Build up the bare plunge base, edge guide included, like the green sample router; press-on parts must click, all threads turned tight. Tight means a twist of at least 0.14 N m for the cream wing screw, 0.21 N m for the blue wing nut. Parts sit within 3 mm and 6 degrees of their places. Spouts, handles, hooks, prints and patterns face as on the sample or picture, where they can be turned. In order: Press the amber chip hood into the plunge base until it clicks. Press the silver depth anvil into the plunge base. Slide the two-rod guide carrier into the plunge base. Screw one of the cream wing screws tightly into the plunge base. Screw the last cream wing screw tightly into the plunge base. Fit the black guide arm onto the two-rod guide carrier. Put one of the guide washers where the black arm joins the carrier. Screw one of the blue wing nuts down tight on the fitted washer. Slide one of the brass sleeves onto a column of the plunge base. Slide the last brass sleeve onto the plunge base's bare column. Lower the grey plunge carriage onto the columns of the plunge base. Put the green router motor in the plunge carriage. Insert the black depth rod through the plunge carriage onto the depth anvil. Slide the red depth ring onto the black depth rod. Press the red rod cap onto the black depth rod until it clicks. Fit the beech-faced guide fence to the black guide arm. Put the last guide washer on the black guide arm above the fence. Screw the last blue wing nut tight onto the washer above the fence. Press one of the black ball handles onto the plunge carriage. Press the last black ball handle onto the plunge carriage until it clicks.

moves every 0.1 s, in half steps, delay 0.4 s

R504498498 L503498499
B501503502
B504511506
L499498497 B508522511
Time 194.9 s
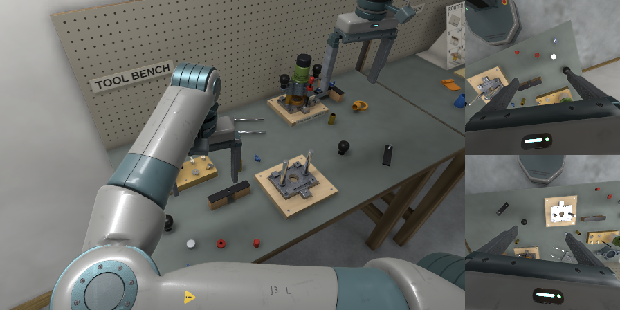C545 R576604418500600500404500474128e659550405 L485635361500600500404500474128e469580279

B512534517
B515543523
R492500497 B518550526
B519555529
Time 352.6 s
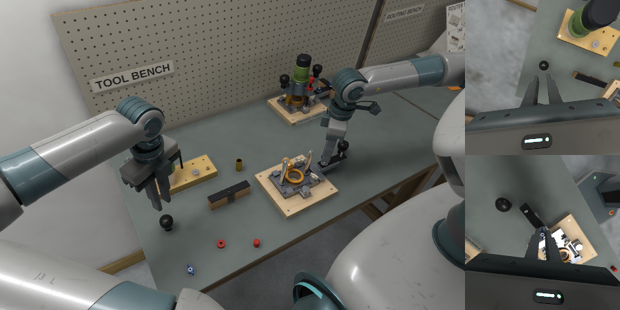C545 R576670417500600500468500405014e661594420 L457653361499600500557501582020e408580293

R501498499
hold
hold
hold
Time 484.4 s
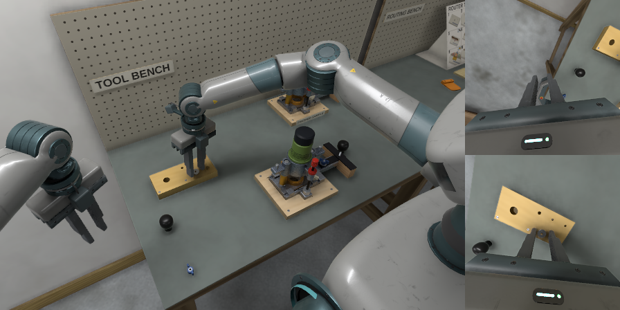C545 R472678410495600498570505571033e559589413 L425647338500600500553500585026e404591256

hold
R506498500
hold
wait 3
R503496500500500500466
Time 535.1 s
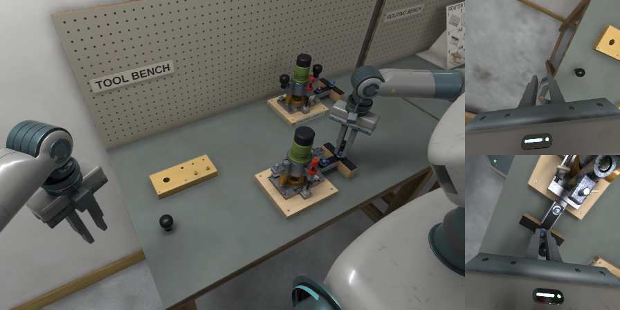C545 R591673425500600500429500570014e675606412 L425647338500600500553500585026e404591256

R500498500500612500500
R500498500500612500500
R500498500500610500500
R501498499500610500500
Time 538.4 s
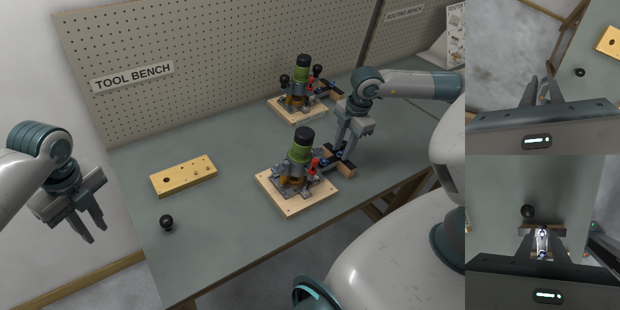C545 R591673425500600500551500414039e675608412 L425647338500600500553500585026e404591256

R501498499500348500500e499498501
R501498499500348500500
R501498499500348500500
R501498499500350500500
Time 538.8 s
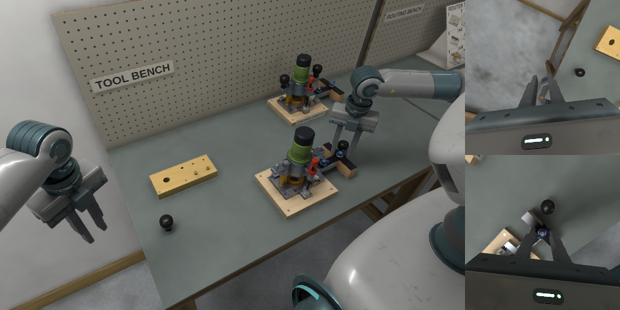C545 R591673425500600500595500470039e675607412 L425647338500600500553500585026e404591256

R501498499500350500500e497492503
R501498499500370500500
R501498499500414500500
hold
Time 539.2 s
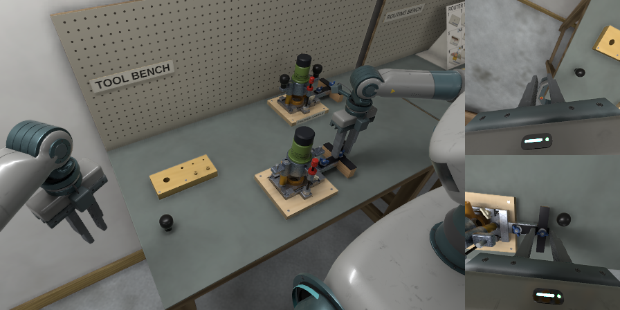C545 R591673425500600500579500561039e675607412 L425647338500600500553500585026e404591256

hold
hold
hold
R500500497500510500461
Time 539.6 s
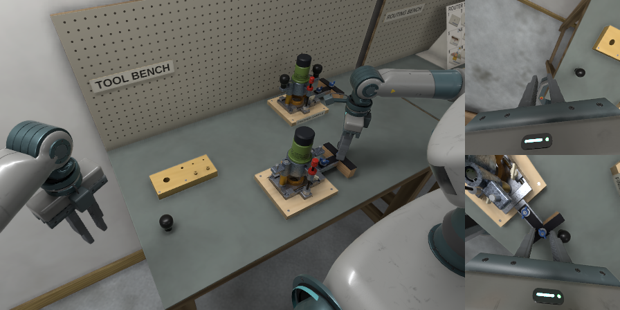C545 R591673425500600500528499596039e675606412 L425647338500600500553500585026e404591256

R500500497500524500500
R500498497500552500500
R500498497500580500500
R500498497501600501500
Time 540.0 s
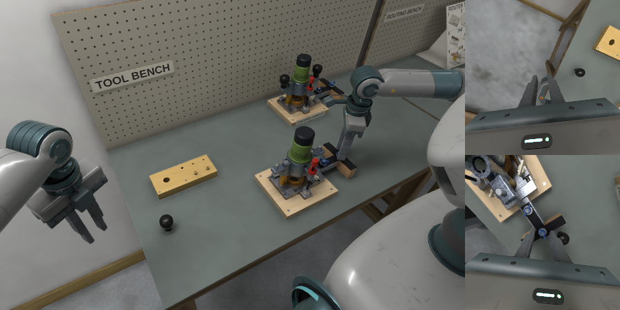C545 R591673425500600500522500598039e675606412 L425647338500600500553500585026e404591256

R500498500501608501500
R500498500501610501500
R500498500501608501500e500500500
R501498499500490500500
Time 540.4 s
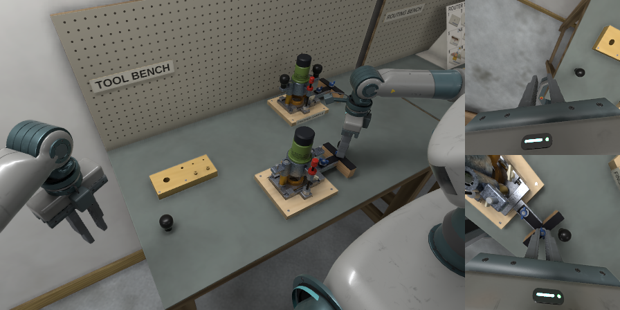C545 R591673425501600500544500590014e675606413 L425647338500600500553500585026e404591256

hold
hold
hold
hold
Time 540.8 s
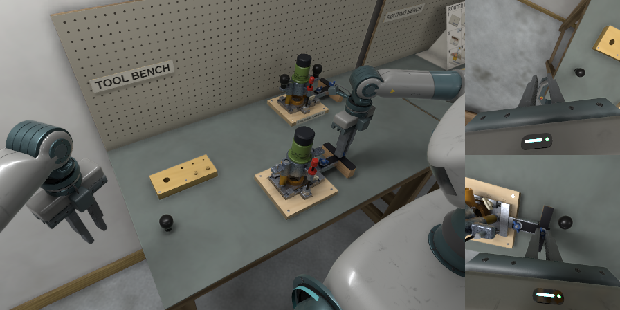C545 R591673424500600499589500545014e675607413 L425647338500600500553500585026e404591256

R502498496500500500514
R502498496500508500500
hold
hold
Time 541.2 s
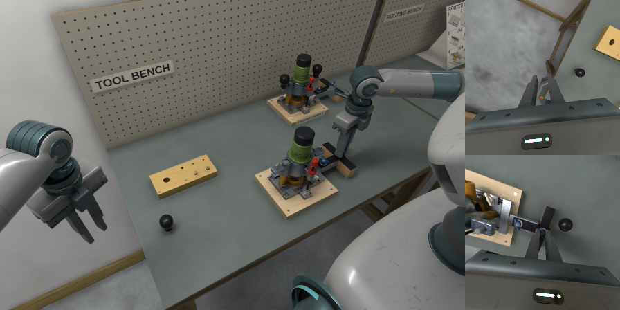C545 R591673425500600500577500564014e675607412 L425647338500600500553500585026e404591256

hold
hold
hold
hold
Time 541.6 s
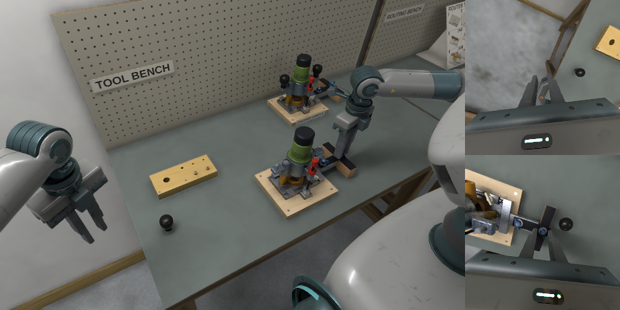C545 R591673424500600500578500562028e675607412 L425647338500600500553500585026e404591256

R501482501500500500526
R504464507500502500500
R516450529500510500500
R528450553501518501500
R537466569501524501500
R537488572501524501500
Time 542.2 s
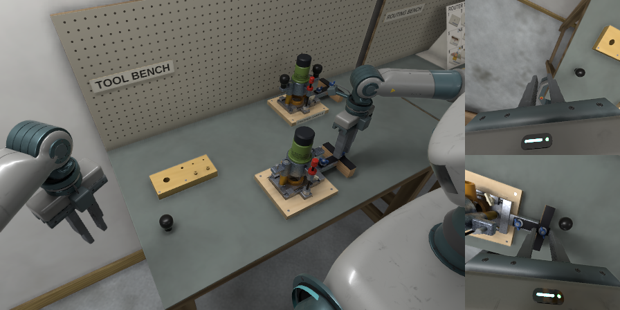C545 R591671425501600499579500561054e675606412 L425647338500600500553500585026e404591256

R532506558501518499500
R521518540501512499500
R512516522
hold
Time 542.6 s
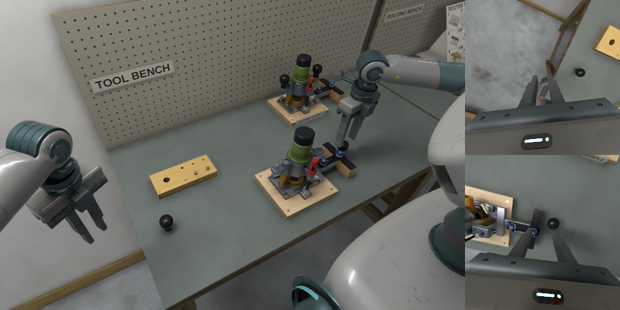C545 R595665433500600500584500554054e677604411 L425647338500600500553500585026e404591256

hold
hold
hold
R500514497501502501500
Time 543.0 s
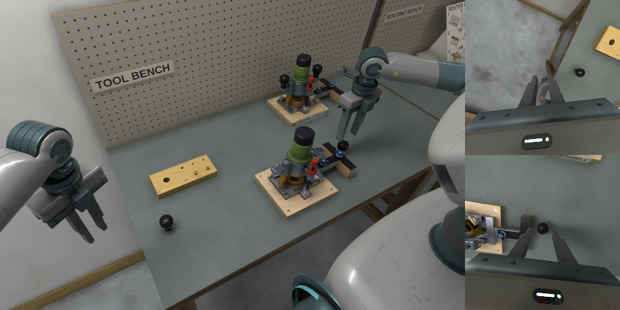C545 R598667440500600500588500548054e678605410 L425647338500600500553500585026e404591256

R500532497
R502550496
R501556499
R501552499
R501542499
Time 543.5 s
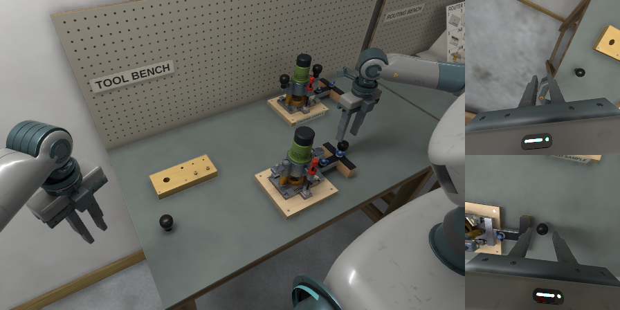C545 R598669440500600500588500547054e678605410 L425647338500600500553500585026e404591256

hold
R500510497
hold
hold
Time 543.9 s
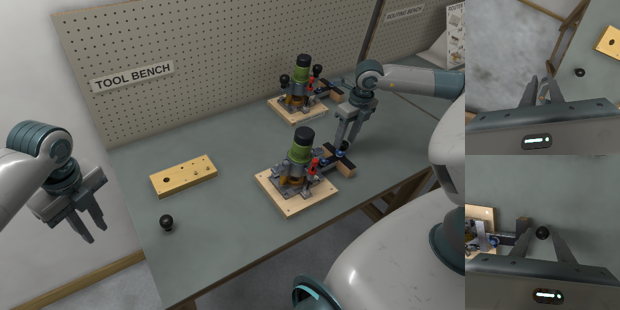C545 R598678440500600500588500547054e678609410 L425647338500600500553500585026e404591256

hold
R501500499500500500460
R501500499500500500460
R501498499500500500460
R501498499500500500490
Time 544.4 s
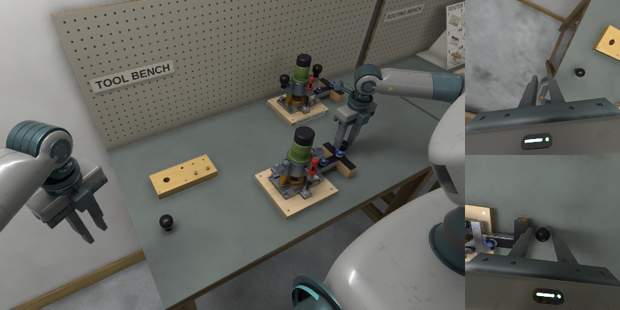C545 R598680440500600501588500547054e678609410 L425647338500600500553500585026e404591256

R501498499500500500490
R501498499500500500490
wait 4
R500482497
R499462499
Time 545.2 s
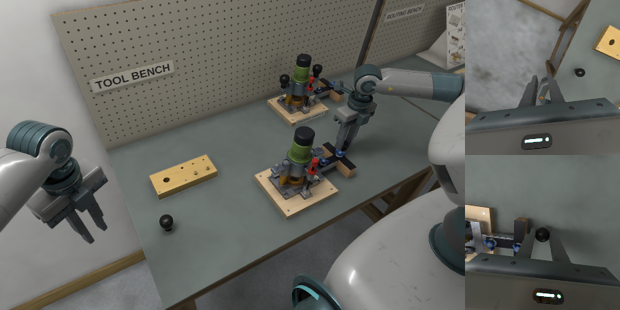C545 R599680440500600500588500547036e678609410 L425647338500600500553500585026e404591256

R496434496500496500500
R489414488500492500500e494468508
R473402473500478500500e478462518
R454400456500466500500
R439404442500454500500
R429408435500448500500
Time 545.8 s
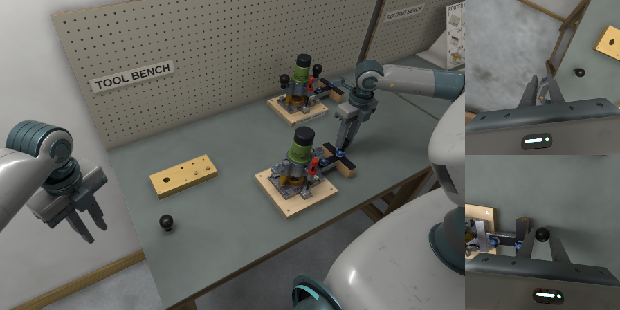C545 R598674439500600500588500548036e678606410 L425647338500600500553500585026e404591256

R425414431500444500500
R422420428499442499500
R422428428499442499500
R422436428499442499500
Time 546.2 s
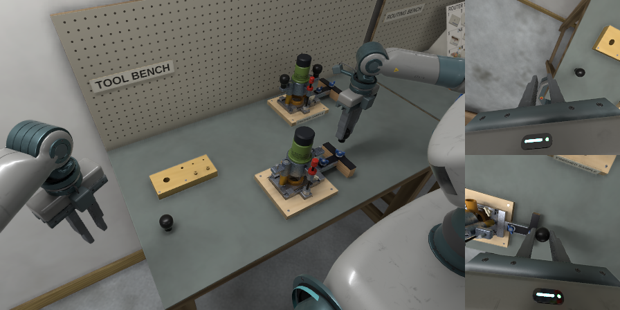C545 R592660434499600501579500561036e674602413 L425647338500600500553500585026e404591256

R428452434499446501500e415470532
R439472442499454501500
R460496460499470501500
R480514478499484501500
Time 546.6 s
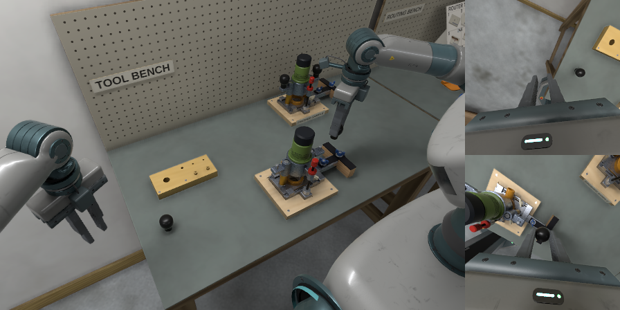C545 R579646423500600501556499583036e662597420 L425647338500600500553500585026e404591256

R493518490
hold
hold
hold
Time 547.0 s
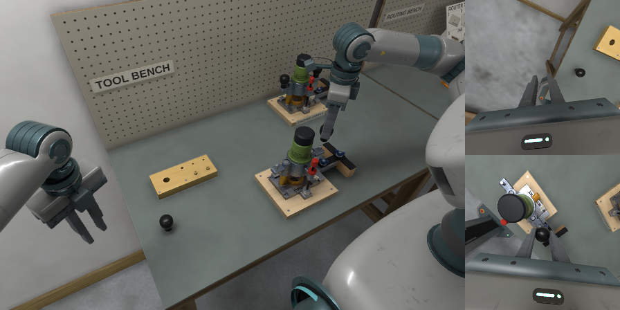C545 R568641413500600501531500595036e650593425 L424647338500600500553500585026e404591256

hold
hold
R503504500
R503508500501498499500
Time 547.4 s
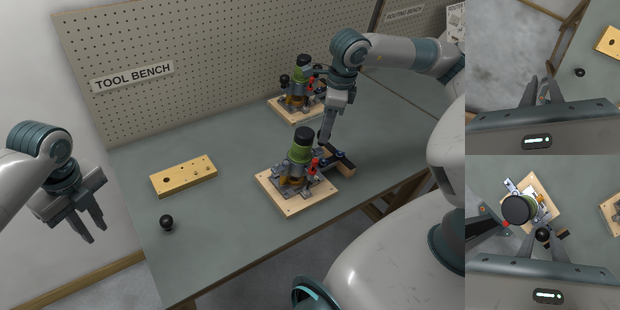C545 R567643412499600500529500596036e650594425 L425647338500600500553500585026e404591256

R503512500
R501512499
R501512499
R501512499
R501512499
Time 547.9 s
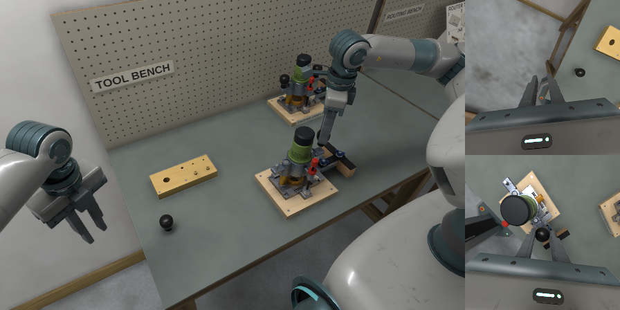C545 R567644412500600500529500596036e649595425 L425647338500600500553500585026e404591256

R501514499
R501514499
R501514499
R503512500
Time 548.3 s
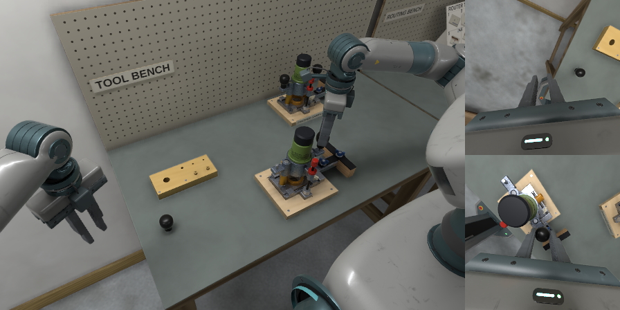C545 R567646412500600501529499596036e649596425 L425647338500600500553500585026e404591256

R503512500
R503512500
R501516499
R501520499
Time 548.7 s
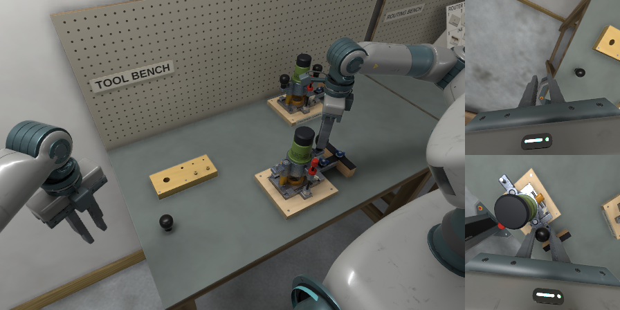C545 R567649412500600500529500596036e650597425 L425647338500600500553500585026e404591256

R503524500
R503530500
R503534500
R503538500
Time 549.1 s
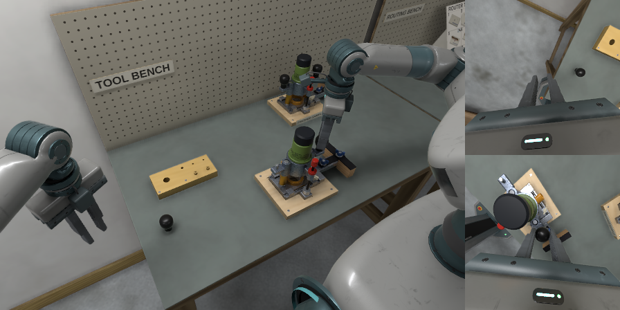C545 R567649412500600501529499596036e650598425 L425647338500600500553500585026e404591256

hold
R501500501500500500500
hold
hold
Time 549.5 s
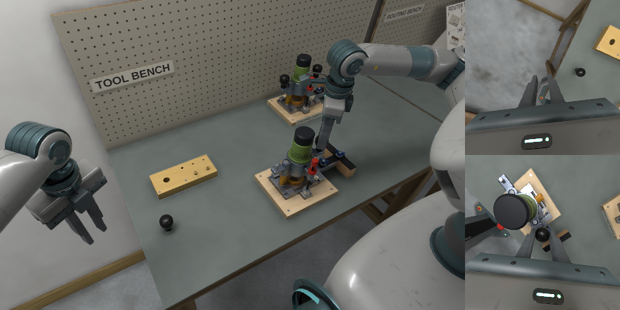C545 R567649412500600501529499596036e650598425 L425647337500600500553500585026e404591256

hold
hold
hold
R501498499500500500500
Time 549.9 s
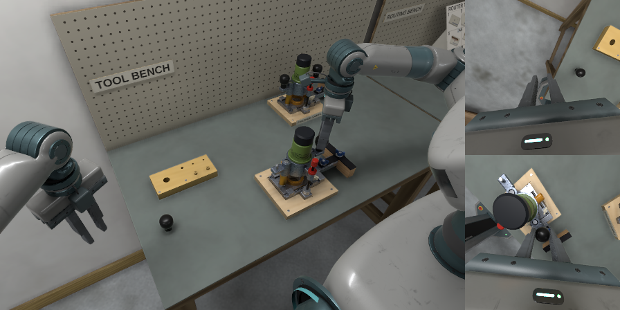C545 R567649412500600500528500596036e650598425 L424647338500600500553500585026e404592257

L501500499
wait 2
R501498499500500500511 L512494508500500500528
R501496499 L528490521
R501480499 L549502542
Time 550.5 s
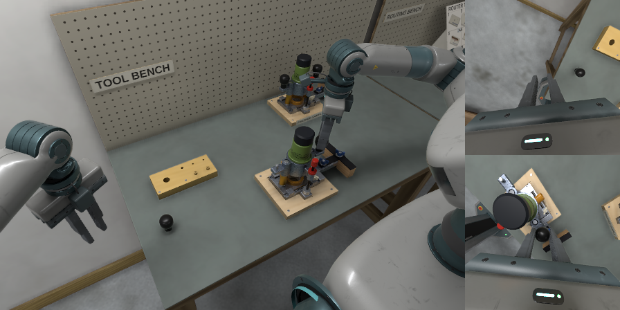C545 R567649412500600500528500596036e650598425 L425647338500600500553500585026e404591256

R507462502 L570518558
R522438512 L585538571
R540422523e536444483 L593552577
R558422533e553444475 L593562577e508510612
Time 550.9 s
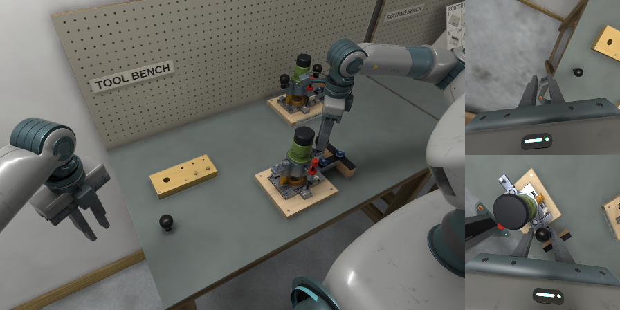C545 R567649412500600500528500596047e650598425 L427646340500600500553500585026e404591258

R565434538e561454471 L591566574
R558462533e552484476 L581562567503498500500
R544486527 L569558556
L549550539
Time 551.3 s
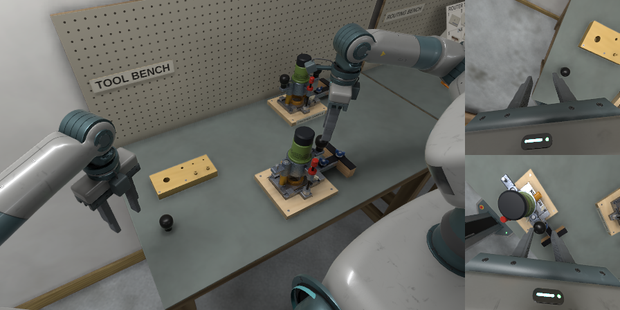C545 R571639415500600500528500596047e652594424 L440653351500600499553501585054e404591272

R514500506501500499500 L532540525
L517526512
hold
R500498497
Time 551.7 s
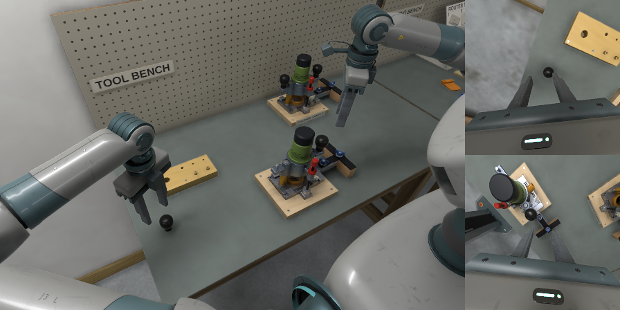C545 R580634421499600500528500596047e662589419 L453664363500600500552500585054e407594292

hold
hold
hold
hold
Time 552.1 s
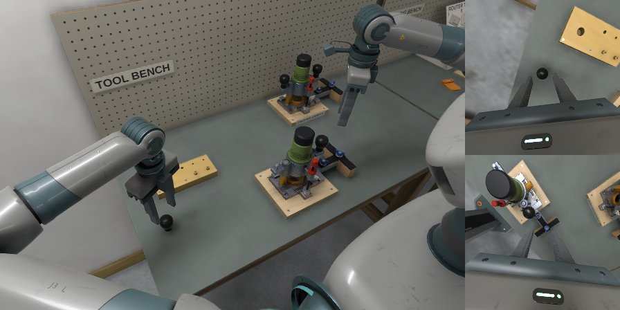C545 R581633421500600500528500596047e662589419 L455667365500600500552500585054e407596295

hold
L499500496
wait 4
L500514500
L500530500
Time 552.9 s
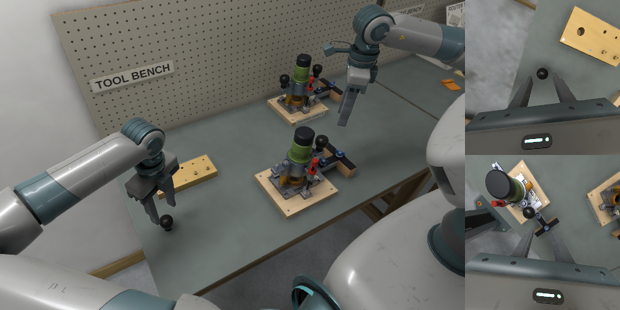C545 R581634421500600500528500596047e662589419 L455668365500600500553500585054e407596294

L501548499
L501554499
L501552499
L500540497
L500526497
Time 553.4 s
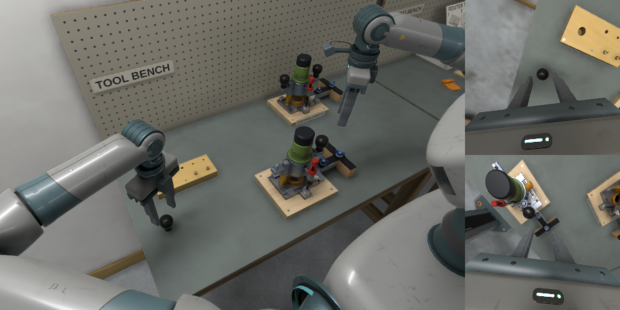C545 R581634421500600500528500596047e662589419 L455670365500600500552500585054e407597294

hold
hold
hold
hold
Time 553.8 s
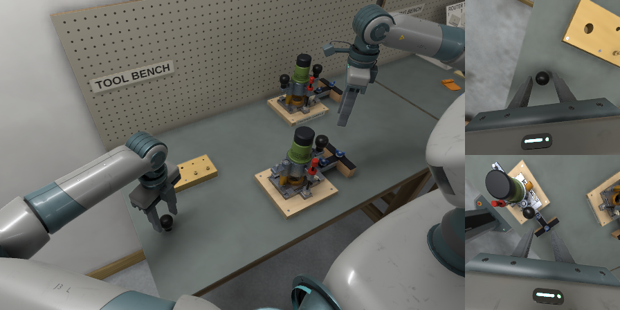C545 R580634421500600500528500596047e662589419 L455679365500600500553500585054e407603295

L501498499499500501460
L501498499499500501460
L501498499500500500460
hold
hold
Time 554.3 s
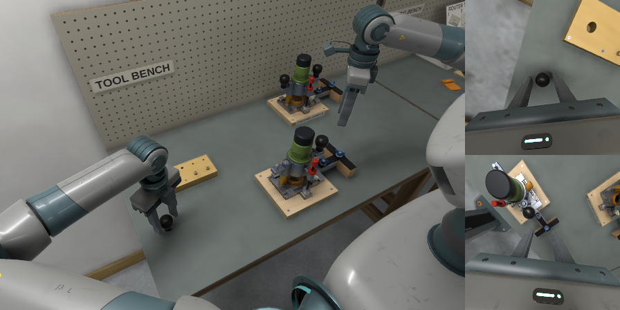C545 R580634421500600500528500596047e662589419 L455680365500600500552500585054e407603295

L500498497500500500463
hold
hold
hold
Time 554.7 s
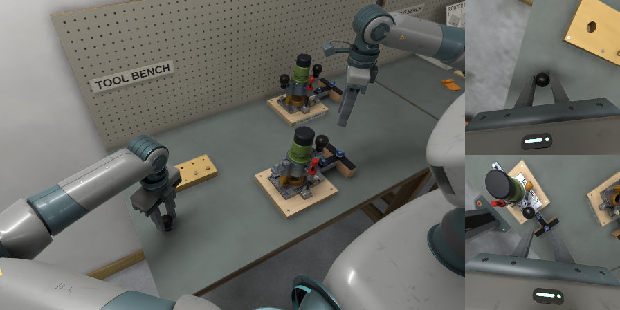C545 R581634421500600500528500596047e662589419 L455680365500600500552500585037e407603295

hold
L510484502500502500500
L522468507500504500500
L546448517500508500500
Re499502501 L570436525500514500500e522464565
L592430532500518500500e534458586
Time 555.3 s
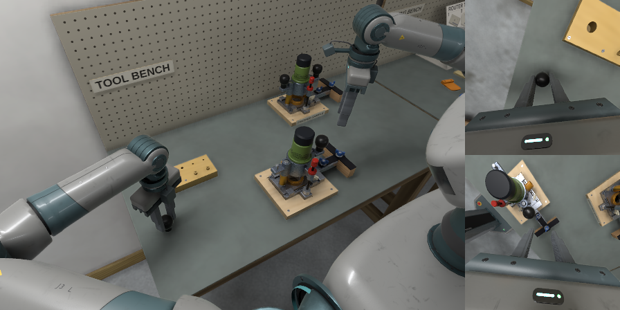C545 R580634421500600500528500596047e662589419 L455679365500600500553500585036e407603295

L606428538500520500500e543458599
L614430541500522500500e551456605
L617432541500522500500
L620436541500522500500
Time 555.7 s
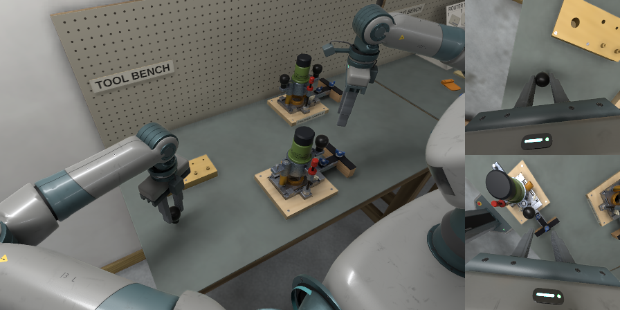C545 R580634421500600500528500596047e662589419 L465670368500600500558500581036e410598304

R500498497 L622438540500524500500
L623440541501524499500
L621442543500524497500
L623444544500524497500e590462594
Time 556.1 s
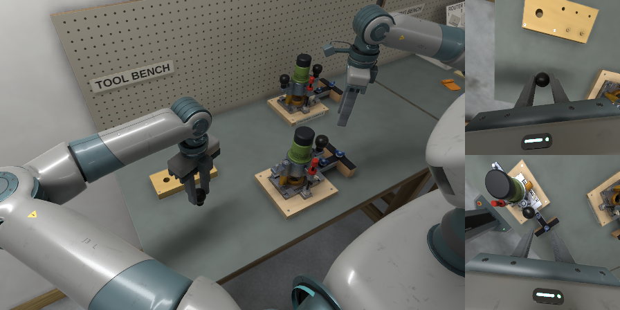C545 R581634421500600500528500596047e662589419 L484660376499600500568501574036e419590321

L623446544500524500500
L623450541500524500500
L620456541501522499500
L610464537501520499500
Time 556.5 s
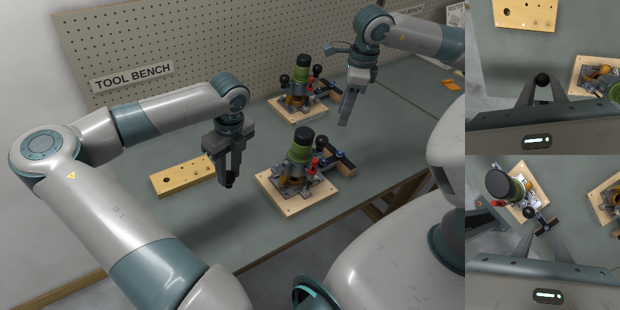C545 R581634421500600500528500596047e662589419 L503650383500600499577501564036e432584337

L595476532501518499500
L569492521501514499500
L545506513
L522510507
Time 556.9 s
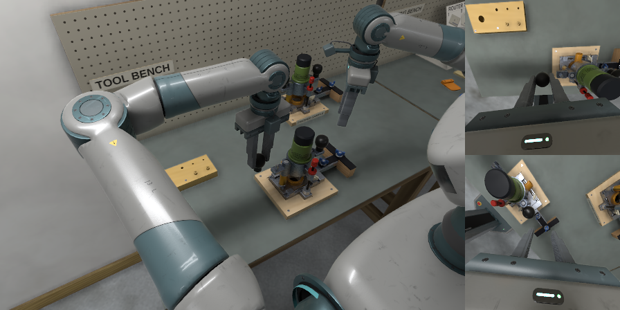C545 R581634421500600500528500596047e662589419 L521643390499600499584501555036e445580348

hold
hold
hold
hold
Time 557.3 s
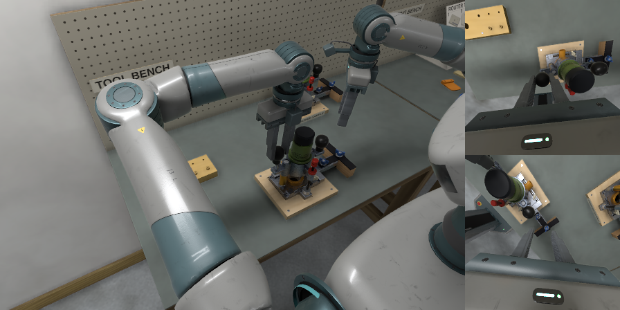C545 R581634421500600500528500596047e662589419 L532642394500600499588501548036e456579356

L499500496500502500500
L499504496
L496510496e500502500
L497512497
L497512497
L499512496
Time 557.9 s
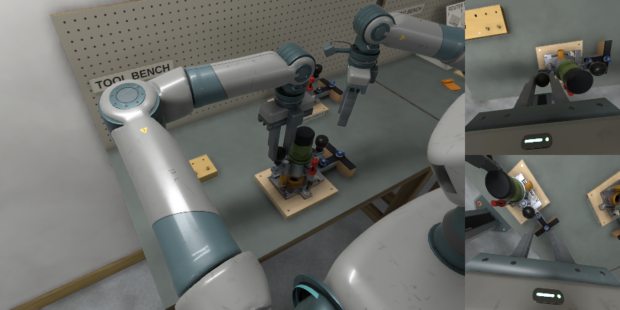C545 R581634421500600500528500596047e662589419 L533643394500600500588500548036e457580357

L499512496
L500512497
L500512497
L500512497
